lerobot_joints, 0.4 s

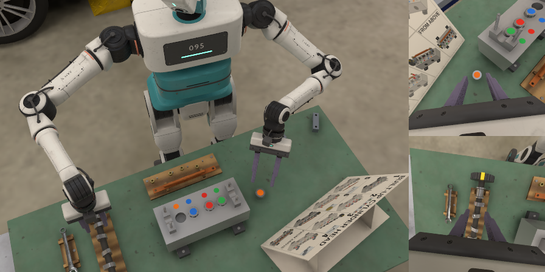R joints 77 62 -80 82 -99 88 -167, 501 -436 109, 1 -6 -100, -13 99 -6, 45. L joints 42 45 -57 119 -135 75 31, 483 135 78, 43 -25 -87, -51 -86 0, 54. Torso joints 392. Base. Camera 1039 -197 1342, -52 12 -84, 26 96 -2
{"right_j1.pos": 77.0, "right_j2.pos": 61.7, "right_j3.pos": -80.3, "right_j4.pos": 82.2, "right_j5.pos": -99.1, "right_j6.pos": 88.2, "right_j7.pos": -167.3, "right_grip.pos": 35, "left_j1.pos": 42.4, "left_j2.pos": 45.3, "left_j3.pos": -56.5, "left_j4.pos": 119.1, "left_j5.pos": -135.1, "left_j6.pos": 75.5, "left_j7.pos": 31.1, "left_grip.pos": 43, "t1.pos": 391.5, "forward.pos": 0.0, "left.pos": 0.0, "turn_left.pos": 0.0}

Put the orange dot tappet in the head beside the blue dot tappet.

{"right_j1.pos": 76.1, "right_j2.pos": 61.5, "right_j3.pos": -80.5, "right_j4.pos": 82.0, "right_j5.pos": -99.4, "right_j6.pos": 87.2, "right_j7.pos": -167.0, "right_grip.pos": 35, "left_j1.pos": 42.0, "left_j2.pos": 44.7, "left_j3.pos": -57.0, "left_j4.pos": 118.0, "left_j5.pos": -136.0, "left_j6.pos": 74.9, "left_j7.pos": 31.1, "left_grip.pos": 43, "t1.pos": 391.5, "forward.pos": 0.0, "left.pos": 0.0, "turn_left.pos": 0.0}
